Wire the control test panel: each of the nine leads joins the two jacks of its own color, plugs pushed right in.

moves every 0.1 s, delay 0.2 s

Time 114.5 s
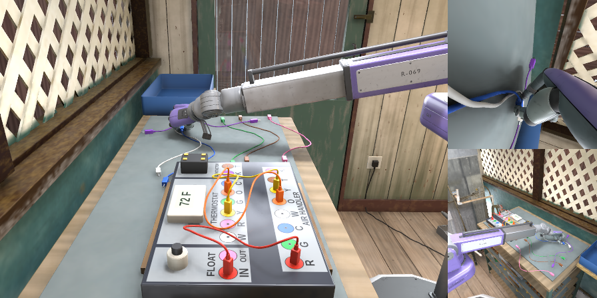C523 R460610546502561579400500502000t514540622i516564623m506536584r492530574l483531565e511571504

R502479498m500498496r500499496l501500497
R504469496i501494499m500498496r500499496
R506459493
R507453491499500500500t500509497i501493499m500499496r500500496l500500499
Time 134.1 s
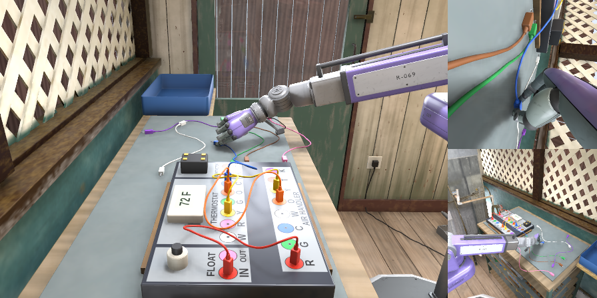C523 R493610515432562540449500414000t515534622i516562622m506536587r492531578l482532571e562568513

Rt501506499
Ri500498500
Rt501506499i501496499
Rt501500499i501495499
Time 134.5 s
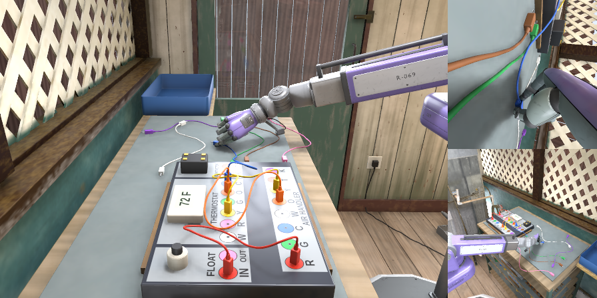C523 R493610515432562540449500414000t514537622i515564623m506536587r492531578l482532571e562569513

Rt502504498i501496499m500500499r500500499l501500500
Rt502509496i501493499m500499496r500499497l501499497
Rt502511497m500498496r500499496l502499496
Rt501506498i500497499m500498496r500499496
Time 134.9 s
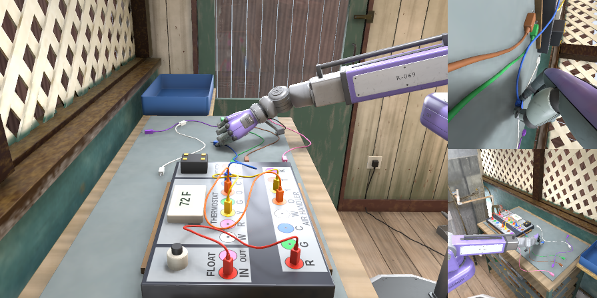C523 R493611515432562540449500414000t514538622i516562622m506536586r492531578l482532570e562569513

Ri500496499m501498496r500499496l501499496
R500497501499500499500m501498496r500499496
R500494500498500497500m501498496r500499496l501500497
R501488496497500495500m500499496r500499496
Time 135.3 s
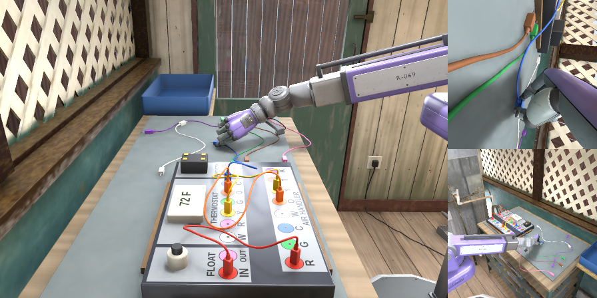C523 R493610515432562540450500414000t514538622i516563622m506535582r492530574l483531565e562569513

R503484491496500493500
R505480482495500491500
R507478474494500491500
R509478464494500491500
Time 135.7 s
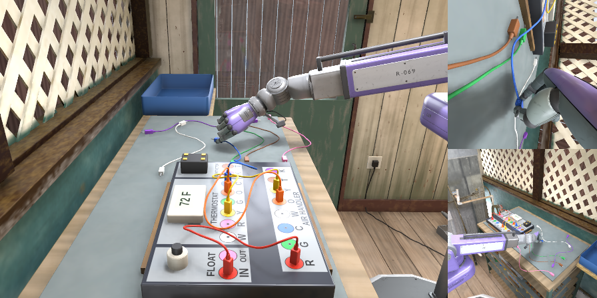C523 R494606512438569537450500414000t514538622i516563622m507534579r492529571l483531563e561563512

R511479457494500490500
R512480454493500489500
R511480454492500488500i501495499m500500498r500500498
R511480453492500487500t502507498i501494499m500499497r500500497l500500499
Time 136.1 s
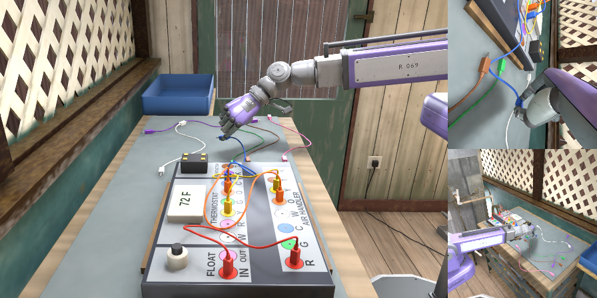C523 R499597495449581530449500414000t514538622i516563622m507534578r492529571l483531562e560552502

R511481454491500486500t502508497i501492498m500499496l500500498
R511481455491500485500t502509497i501491498m500499496r500500496l501500497
R510481455490499485500t501510497i501490498m500499496r500500496l501500497
R510481455490499485500t502512496i502489498m500500496r500500496l501500497
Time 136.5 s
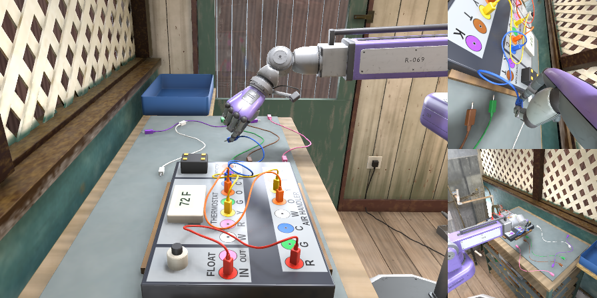C523 R504589475467592520449500414000t515539622i516562622m507533575r492529569l483531561e558541490

R510482456490500485500r500500496
R511482455490500485500
R510483454490500485500m500500499
R510487454490500485500
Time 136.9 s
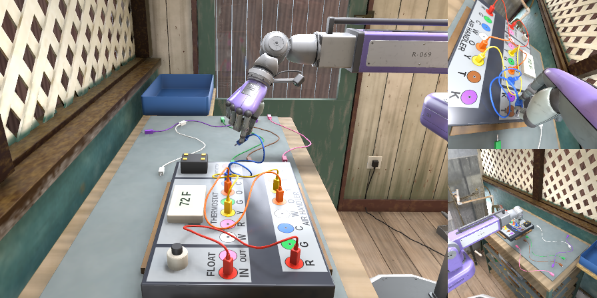C523 R509582455488599508449501414000t514539622i516562622m507533571r492529565l483531557e552533479

R510489455490499485500
R510491456490499485500
R510494456490500485500
R510497455490500485500
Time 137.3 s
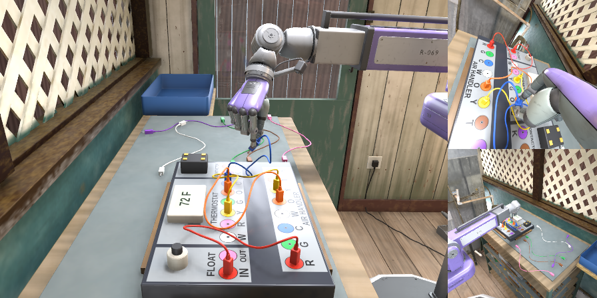C523 R515577435510599495450501413000t514539622i517561622m507533570r493529564l483531557e546528468

R510500456490500485500
R510505456490500485500
R511510456490500485500
R510516460491500486500
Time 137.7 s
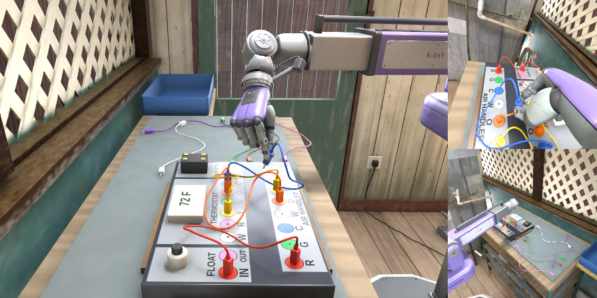C523 R520576415532593482450500413000t514539622i517561622m507533570r493529564l483531557e540530456

R508521465492500488500
R506523473494500491500
R505523481495501493500
R504520489
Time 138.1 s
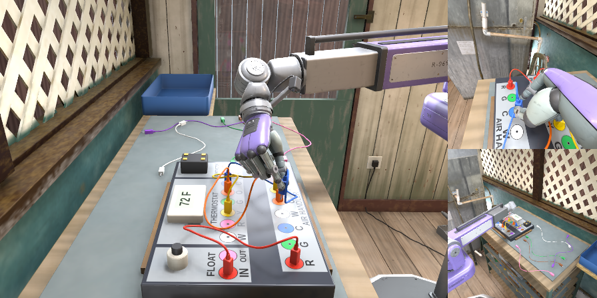C523 R524583397550582472450501413000t514539622i517561622m507533570r493529564l483531557e535541445

R502515496498500499500t502509497i500494499
R501510500t502506498i500497499m500500501r499501499l500500502
R500505501m500500503r499501501l500500503
Rt501506498m500500504r499501502l500500504
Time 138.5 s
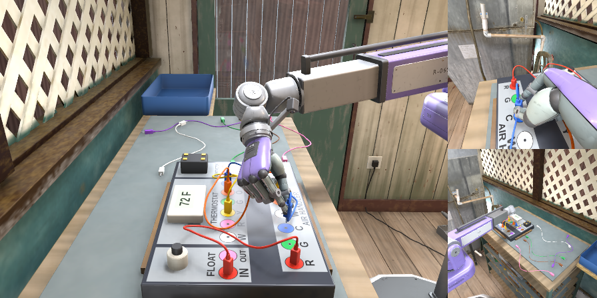C523 R526591393554579469450500413000t515538622i516562622m507533570r493529564l483531557e534550441

Rm500500504l501500504
hold
hold
R501495502500497500500m500501502r499500500
R500492502500493500500
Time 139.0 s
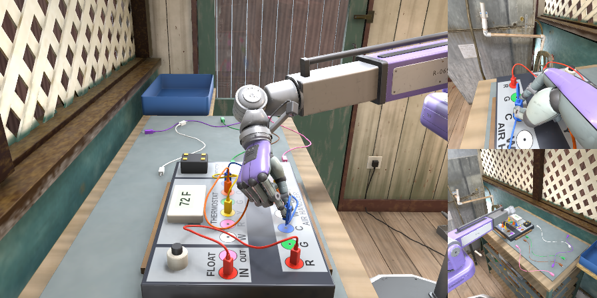C523 R525592393553579469450500413000t515538622i516562622m507533575r492530568l483531560e534552441

R499491501500489500500
R499492500500485500500
R500497500500484500500
R500503500500485500500
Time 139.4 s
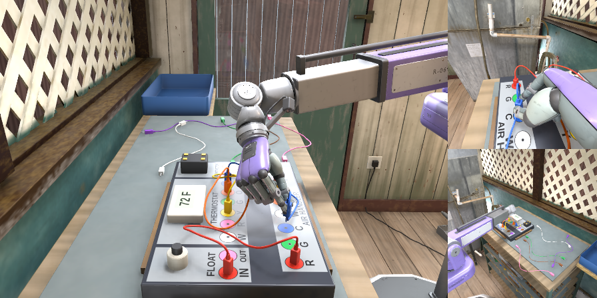C523 R525590393556579474458500409000t515538622i516562622m507534576r491529569l483531561e530550440

R500506500500488500500
R500507499500491500500
R501504500
hold
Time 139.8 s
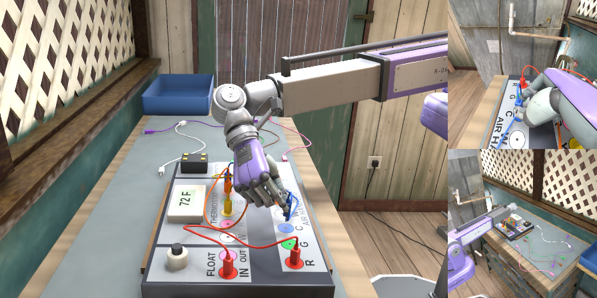C523 R525591393560579487478500402000t515538622i516562622m507534576r491529569l483531561e522551435

hold
hold
R502496502501501504500
R503494503502503509500
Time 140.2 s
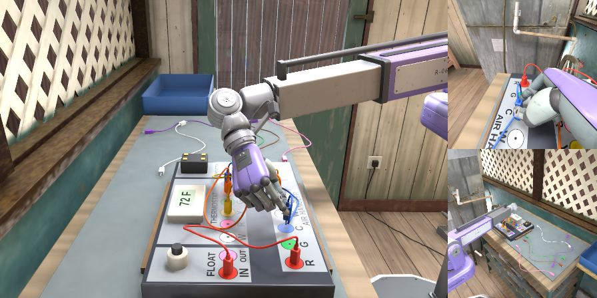C523 R525592393561579489482500402000t515538622i516562622m507534576r491529569l483531561e521552434

R504491503503504514500
R505490503504505516500
R506490504504506517500
R505490504504506516500
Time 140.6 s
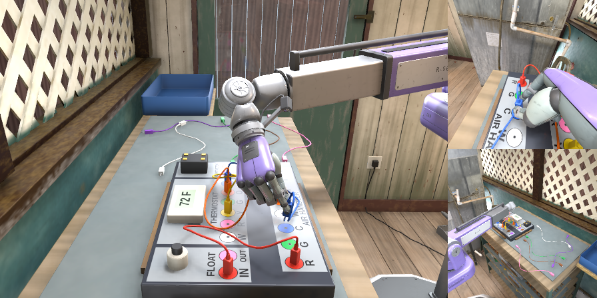C523 R526590393548587490478501402000t515538622i516562622m507534576r491529569l483531561e527547435

R504492503504509513500t499506498r500500499
R503494502504513510500
R502495502504516508500
R502495502504516508500t501506498i501495499
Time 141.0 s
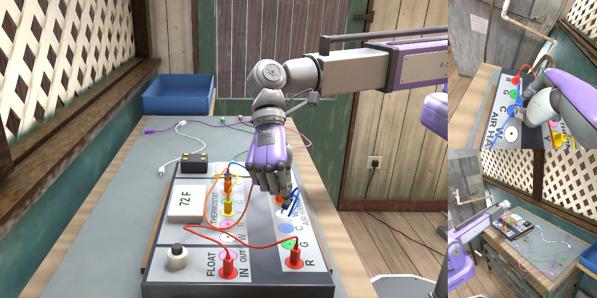C523 R526587395527596491466501406000t514538622i516562622m507534576r492529569l483531561e541540435

R502495501504516508500
R502495501504517507500t502507497i501493498m500499499r500500498
R501495502503517506500t501505498i500495499
R501496501503517506500t501506498i500494499
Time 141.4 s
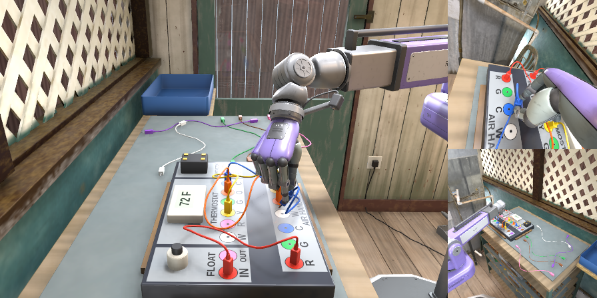C523 R526586395513599492441502419000t514539622i516563622m507534576r492529569l483531561e556536434

R500497501502517504500t501508497i501493498m500500498r500500497l501500500
R500497500501518502500t500506498i501493499m500500499
R499498500500518501500t500508497i501493498m500500498l501500499
R499499500500518500500t501506498i501494499m500500499
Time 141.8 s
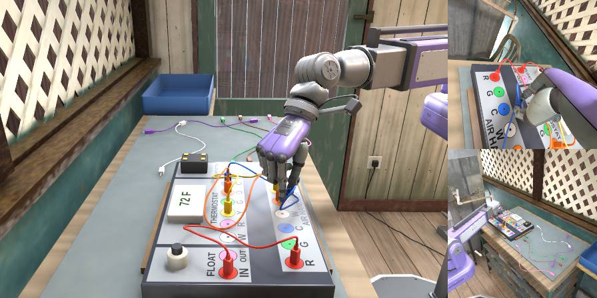C523 R526585395506600493425500434000t515539622i516562622m507533575r492529568l483531561e563535431

R499499500500518500500t501505498i501495499m500500501r500500499l501501501
R499499500500518500500i501494499
R499498500500519500500i501495499l501500502
R499498500500519500500t501506498i501494499r499500500
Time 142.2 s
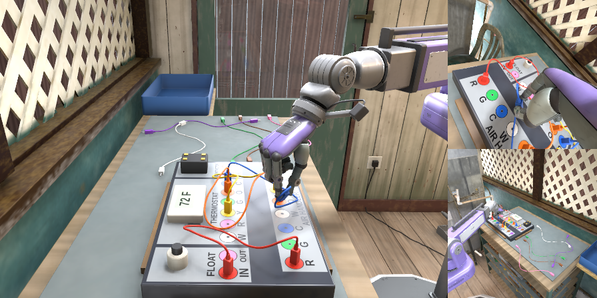C523 R525584395504600492410500457000t514539622i516563622m507533575r492529567l483531560e568535427

R500499500499518500500t501508498i501493499m500500499r499500499l501500501
R500500500497518501500t501509497i500492498m500500498r499500497l501500499
R500500500495518501500t502510496i501491498m500500496r500500496l501500498
R500500500494518501500t502509497i501492498
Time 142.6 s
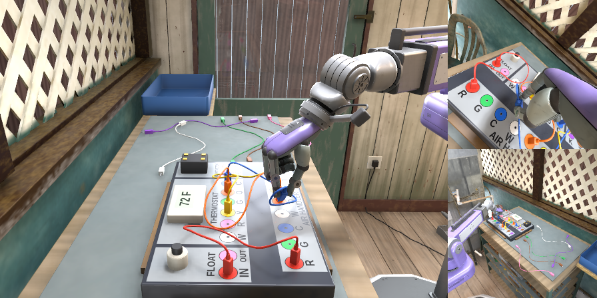C523 R524584394502599490401500483000t514538622i517562622m507533575r492529568l483531560e571534422

R500500500494517501500t501510497i501490498r500500496l500500499
R500500500494517501500t501505498i501494499r500500498
R500500500494517501500i500495499m500500502r499500500l501500502
R500501500494518501500t501505498m500500503r499500501l501501503
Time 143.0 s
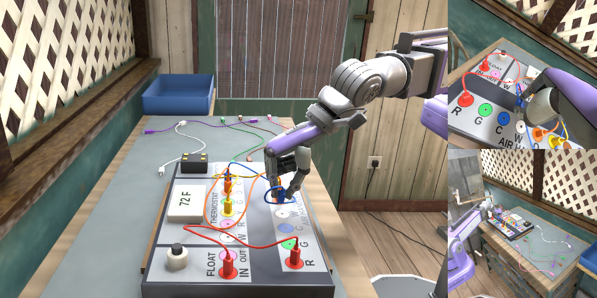C523 R524585393496598481400498509000t514539622i516563622m507533571r492529565l483530558e574536419

R500501500494518501500m500500504r500500502l501501504
R500500500494517501500t501506498
R502501500493517502500t501508498i501494499m500500501l501500502
R504503500493517504500t501506498i501496499
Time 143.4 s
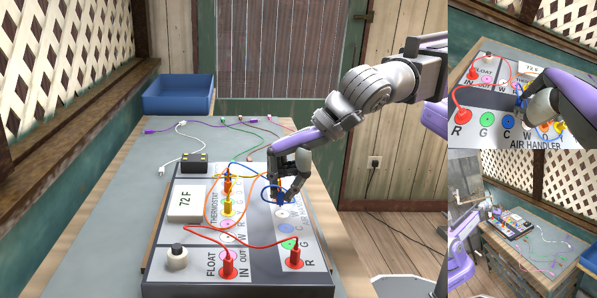C523 R524585393489596474406499535000t514538622i516562622m507533575r492529567l482531560e576537415

R505504500493516505500m500500501r499500500
R505505501493516506500
R506505500493516506500l501500501
R506505500493516506500
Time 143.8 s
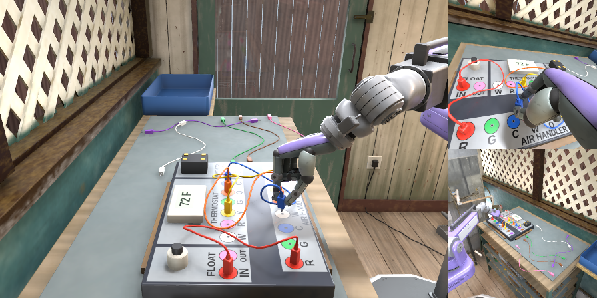C523 R524587392476592469418499557000t514538622i516562622m507533575r492529568l483531561e580540412

R505505500493516506500
R505505500494516506500
R506506500494516506500
R506506499494515506500
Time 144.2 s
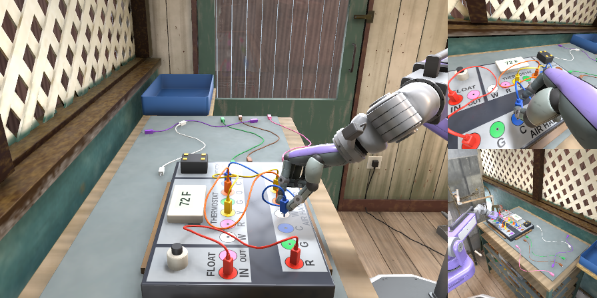C523 R526589392460586467434499575000t514538622i516562622m507533576r492529568l483531561e585545408

R505506499496514505500
R505506499497511503500
R503504500498506502500
hold
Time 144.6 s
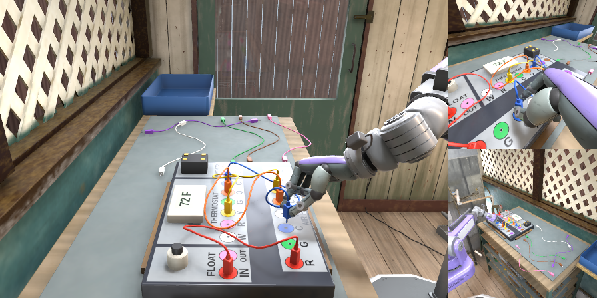C523 R528592391447580471452500588000t514538622i516562622m507533576r492529568l483531561e588550402

R500499501
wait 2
R499501502498500500500
R498503503496500501500
R499504502
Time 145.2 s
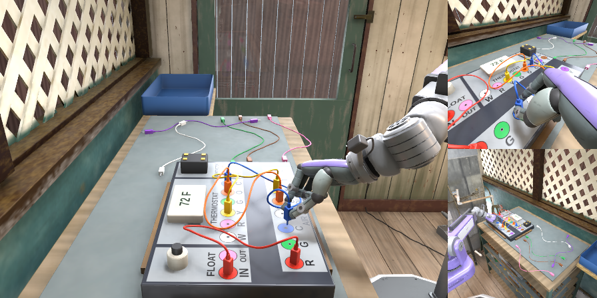C523 R528592391445579472455500589000t514538622i516562622m507533576r492529568l483531561e588551400

R500504501499500499500
R499503500503500493500
R498501500506500487500
R498499500508500485500
